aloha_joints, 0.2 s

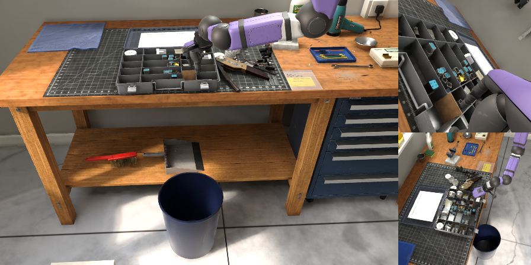R joints 8 -3 88 58 -45 -2, 346 -230 989, -6 -12 -99, 44 -89 8, 18, tips 15 19 122, 15 66 123, 6 36 87, -9 31 78, -18 32 70. Torso joints 577. Camera 376 884 1594, -4 -77 -64, -100 5 0
[0.148, -0.048, 1.531, 1.004, -0.793, -0.041, 0.19, 0.015, 0.019, 0.122, 0.015, 0.066, 0.123, 0.006, 0.036, 0.087, -0.009, 0.031, 0.078, -0.018, 0.032, 0.070, 0.577]

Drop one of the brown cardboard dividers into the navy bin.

[0.132, -0.038, 1.458, 1.012, -0.647, 0.116, 0.09, 0.015, 0.028, 0.122, 0.015, 0.064, 0.123, 0.006, 0.036, 0.087, -0.009, 0.031, 0.077, -0.018, 0.032, 0.071, 0.577]
